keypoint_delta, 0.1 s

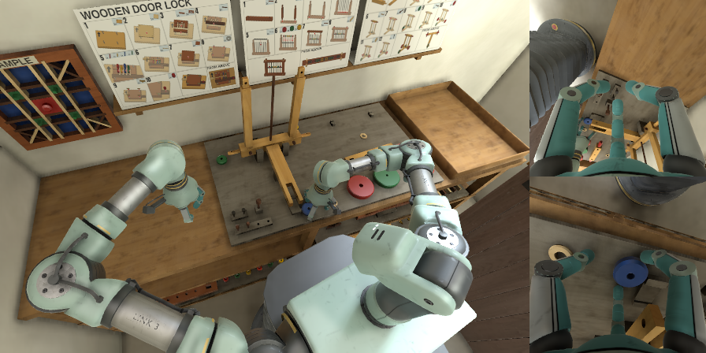R 214 938 489, 0 100 0, -100 0 -5, 74, tips 0 -46 147, 38 23 147, -38 23 147. L -211 706 360, 0 100 0, -96 0 29, 27, tips 0 22 146, 19 -11 146, -19 -11 146. Base. Camera 1780, 1 83 56, 100 -2 0

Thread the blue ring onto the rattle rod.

R499469500505501500496501500t500500500i502500500m498500500 L500500500496500501504500499t500500500i500500500m501500500 B500500500
